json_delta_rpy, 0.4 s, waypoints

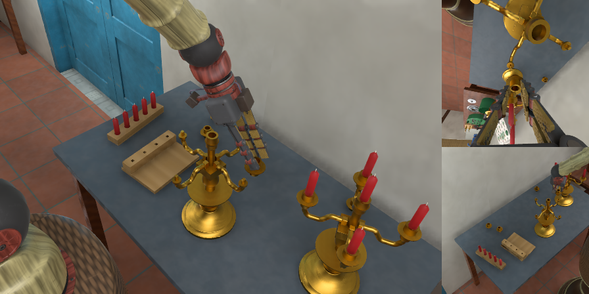R 544 -31 1066, 24 -41 -88, 87 50 0, 26. Base. Camera 64 -450 1700, 48 53 -70, 77 -64 4

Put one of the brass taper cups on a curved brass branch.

{"arm": {"position": {"x": -20.5, "y": 10.8, "z": -2.2}, "rotation": {"roll": 0.7, "pitch": 1.1, "yaw": -0.5}, "grip": 0.00}, "base": {"forward": -0.1, "left": 0.0, "turn_left": 0.0}}
